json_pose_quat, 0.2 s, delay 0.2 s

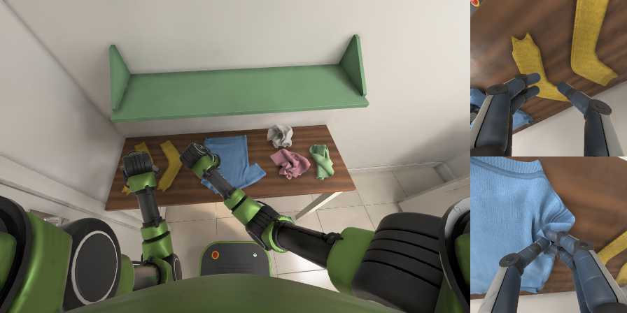R 480 128 847, 9 18 -98, -38 91 14, 0, tips 0 -7 146, 12 4 147, -12 3 147. L 469 376 912, 26 2 -97, 56 82 16, 26, tips 0 22 145, 12 -21 146, -12 -21 146. Base. Camera 101 2 1612, 52 0 -85, 0 -100 0
{"right": {"position": [0.480, 0.128, 0.847], "rotation": [0.062, -0.190, 0.976, 0.082], "gripper": 0.000, "thumb": [0.000, -0.007, 0.146], "index": [0.012, 0.004, 0.147], "middle": [-0.012, 0.003, 0.147]}, "left": {"position": [0.469, 0.376, 0.912], "rotation": [0.121, 0.300, 0.945, 0.049], "gripper": 0.026, "thumb": [0.000, 0.022, 0.145], "index": [0.012, -0.021, 0.146], "middle": [-0.012, -0.021, 0.146]}, "base": [0.000, 0.000, 0.000]}

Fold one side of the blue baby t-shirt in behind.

{"right": {"position": [0.476, 0.147, 0.863], "rotation": [0.070, -0.195, 0.975, 0.080], "gripper": 0.001, "thumb": [0.000, 0.018, 0.132], "index": [0.012, -0.016, 0.136], "middle": [-0.012, -0.017, 0.136]}, "left": {"position": [0.470, 0.376, 0.912], "middle": [-0.012, -0.022, 0.146]}}
